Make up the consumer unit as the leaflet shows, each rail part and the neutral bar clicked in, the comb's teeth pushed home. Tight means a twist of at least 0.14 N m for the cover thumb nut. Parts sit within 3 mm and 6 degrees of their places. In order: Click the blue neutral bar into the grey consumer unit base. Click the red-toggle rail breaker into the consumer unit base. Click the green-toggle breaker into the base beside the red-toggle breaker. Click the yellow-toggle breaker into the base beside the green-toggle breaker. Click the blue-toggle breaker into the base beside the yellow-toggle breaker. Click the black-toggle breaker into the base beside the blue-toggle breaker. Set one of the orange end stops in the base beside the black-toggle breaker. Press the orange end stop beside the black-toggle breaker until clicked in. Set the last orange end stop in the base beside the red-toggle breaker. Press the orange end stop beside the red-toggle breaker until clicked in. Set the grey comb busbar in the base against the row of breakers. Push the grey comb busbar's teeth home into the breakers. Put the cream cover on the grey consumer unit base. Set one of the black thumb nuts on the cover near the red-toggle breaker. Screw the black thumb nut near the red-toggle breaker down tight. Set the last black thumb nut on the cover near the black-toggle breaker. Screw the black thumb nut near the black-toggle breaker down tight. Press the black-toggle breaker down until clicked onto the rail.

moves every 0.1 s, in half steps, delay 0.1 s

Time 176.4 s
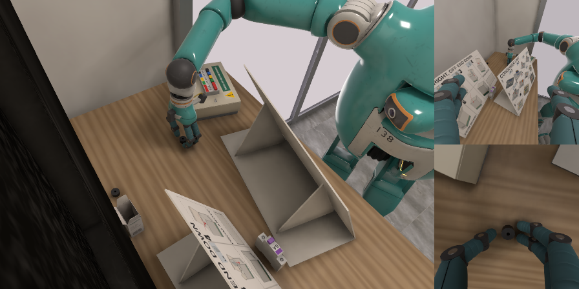C551 R487683404500600500572500431030t500476645i512524646m488523647e519611470 L606584294428539557562500578126t500575645i512426647m488426647e692617286

Rt500504500i500496500m500495500
Rt500504500m500495500
Rt500504500i500496500m500495500
Rt500504500i500496500m500495500
Rt500504500m500495500
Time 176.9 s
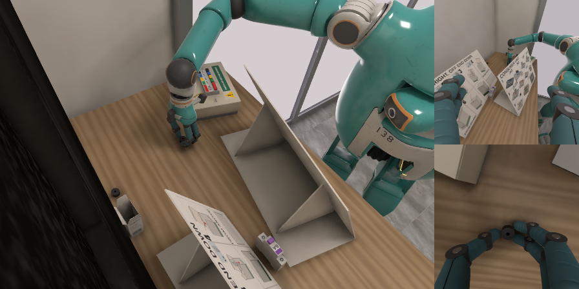C551 R487683404500600500572500431019t500482645i512519646m488516647e519611470 L606584294428539557562500578126t500575645i512426647m488426647e692617286

Rt500504500i500496500m500495500
Rt500499500i500496501m500500499
hold
Ri500496500m500500499
Ri500494500
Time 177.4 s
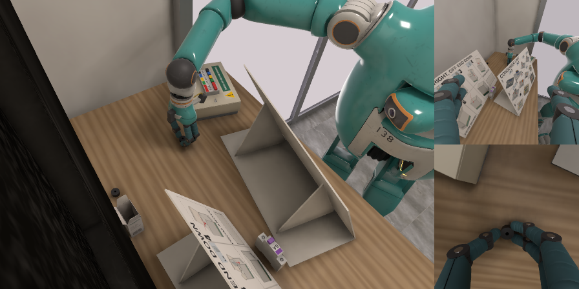C551 R487683404500600500572500431015t500482646i512514647m488514646e519611470 L606584294428539557562500578126t500575645i512426647m488426647e692617286

Rt500504499i500497499m500498500
Rt500509497i500495498m500494498
Ri500497498m500495499
Ri500496497m500495498
Rt500508497i500494497m500494498
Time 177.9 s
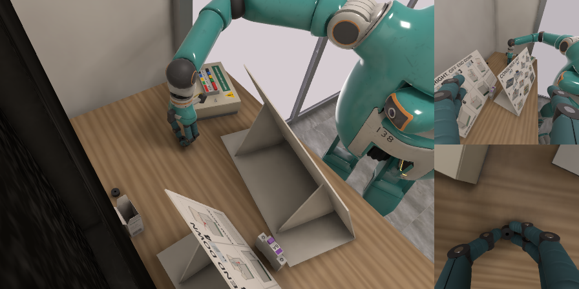C551 R487683404500600500572500431012t500484645i512512647m488513646e519611470 L606584294428539557562500578126t500575645i512426647m488426647e692617286

Rt500509497i500493497m500493497
hold
hold
R500480500i500493498
R502462500500496500500
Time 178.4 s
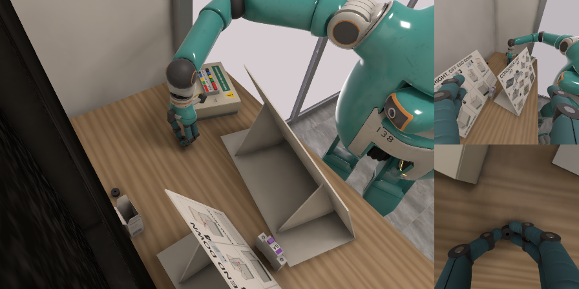C551 R487683404500600500572500431011t500484645i512512646m488513646e519611470 L606584294428539557562500578126t500575645i512426647m488426647e692617286

R506464503497480506500
R510478510494460509500
R515484515493444513500
R517482516493436515500
R523480521495434515500
